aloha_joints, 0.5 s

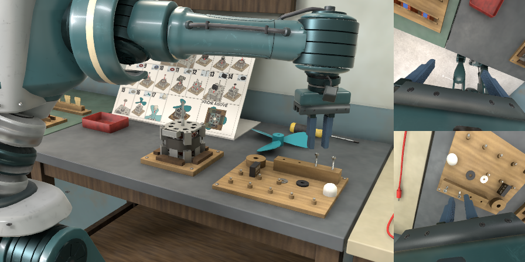R joints 55 89 -64 96 -93 81 -20, 372 -520 95, 0 -1 -100, -47 88 -1, 22. L joints 106 58 -86 132 -72 97 -105, 320 200 245, 0 0 -100, 0 -100 0, 110. Torso joints 384. Base. Camera -601 -594 435, 89 33 -32, 35 -93 1
[1.847, 1.015, -1.507, 2.296, -1.262, 1.694, -1.836, 1.00, 0.954, 1.546, -1.116, 1.684, -1.617, 1.414, -0.348, 0.20, 0.384, 0.000, 0.000, 0.000]

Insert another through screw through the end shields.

[1.847, 1.015, -1.507, 2.297, -1.262, 1.694, -1.836, 1.00, 0.926, 1.530, -1.135, 1.664, -1.624, 1.370, -0.352, 0.20, 0.384, 0.000, 0.000, 0.000]
